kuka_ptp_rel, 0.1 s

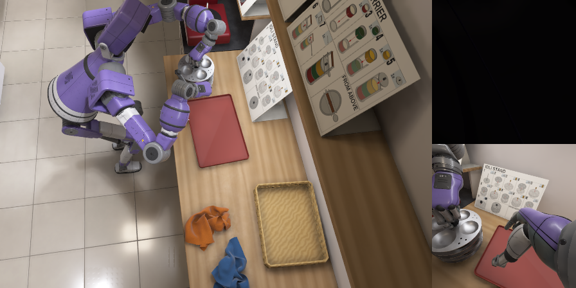R joints 89 63 -20 127 82 -88 57, 470 -196 192, -3 40 -92, 100 5 0, 52, tips 14 1 125, 15 92 126, 6 44 74, -10 40 66. L joints 130 13 -79 67 128 -105 -87, 488 -12 155, 0 0 -100, 87 49 0, 17, tips 16 -24 124, 15 -67 125, 6 -45 63, -10 -43 56. Torso joints 284. Base. Camera 245 -1102 1551, 16 41 -90, 97 -22 7

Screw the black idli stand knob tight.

R: GRIP(51.6)
L: PTP_REL {A1 0.09, A2 -0.06, A3 0.08, A4 -0.07, A5 0.06, A6 -0.09, A7 0.09}
L: GRIP(18.8)
L: SET_thumb({thumb_x 0.3, thumb_y 2.0, thumb_z 0.2})
L: SET_index({index_x -0.2, index_y -2.3, index_z 0.3})
